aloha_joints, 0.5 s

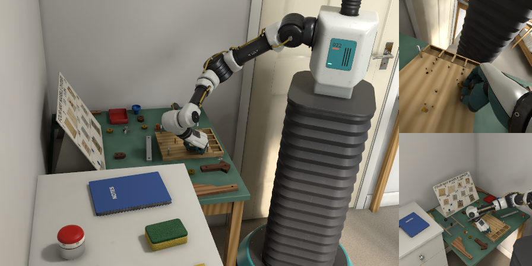R joints -13 54 88 80 -108 -111, 161 -481 14, -29 -14 -95, -44 90 0, 0, tips 18 37 106, 19 53 108, 6 43 69, -10 41 61, -21 40 55. Torso joints 399. Base. Camera 1682 -74 978, -84 -22 -49, -28 96 6
[-0.221, 0.941, 1.533, 1.392, -1.877, -1.932, 0.00, 0.018, 0.037, 0.106, 0.019, 0.053, 0.108, 0.006, 0.043, 0.069, -0.010, 0.041, 0.061, -0.021, 0.040, 0.055, 0.399, 0.000, 0.000, 0.000]

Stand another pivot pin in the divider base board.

[-0.263, 1.016, 1.590, 1.478, -1.848, -1.893, 0.00, 0.018, 0.038, 0.105, 0.019, 0.051, 0.107, 0.006, 0.043, 0.069, -0.010, 0.041, 0.061, -0.021, 0.040, 0.055, 0.399, 0.000, 0.000, 0.000]
